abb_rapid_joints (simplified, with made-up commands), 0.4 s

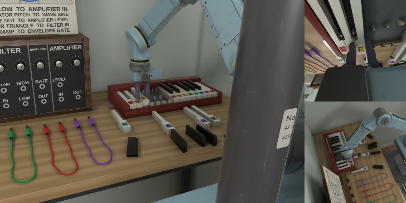R joints 14 50 22 86 -38 57 0, 646 -9 62, 0 0 -100, 1 -100 0, 21. Torso joints 494. Camera -220 361 415, 84 -41 -37, -42 -91 4
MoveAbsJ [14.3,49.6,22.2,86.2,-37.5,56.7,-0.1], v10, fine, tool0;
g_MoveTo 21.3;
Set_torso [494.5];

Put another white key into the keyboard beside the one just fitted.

MoveAbsJ [14.2,50.0,22.1,86.2,-37.5,56.2,0.1], v20, fine, tool0;
g_MoveTo 0.0;
